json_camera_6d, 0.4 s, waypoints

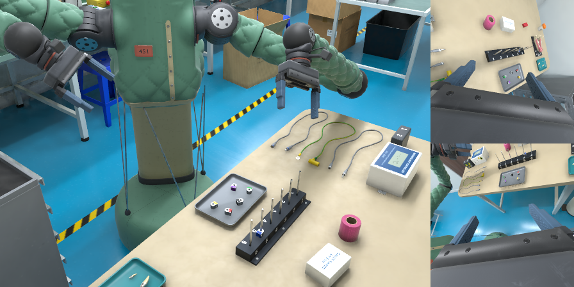R -297 -133 1070, 78 55 29, -29 74 -60, 110. L 221 -91 1118, -6 97 -25, -84 -18 -52, 110. Camera 751, 0 -84 -55
{"right": {"position": [-0.297, -0.133, 1.070], "rotation": [0.545, -0.388, -0.743, -0.295, 0.741, -0.603], "gripper": 0.110}, "left": {"position": [0.221, -0.091, 1.118], "rotation": [0.545, -0.183, -0.818, -0.836, -0.184, -0.516], "gripper": 0.110}}

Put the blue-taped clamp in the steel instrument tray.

{"right": {"position": [-0.297, -0.133, 1.070], "rotation": [0.545, -0.389, -0.743, -0.294, 0.741, -0.604], "gripper": 0.110}, "left": {"position": [0.131, 0.004, 1.067], "rotation": [0.573, -0.258, -0.778, -0.803, 0.012, -0.596], "gripper": 0.110}}
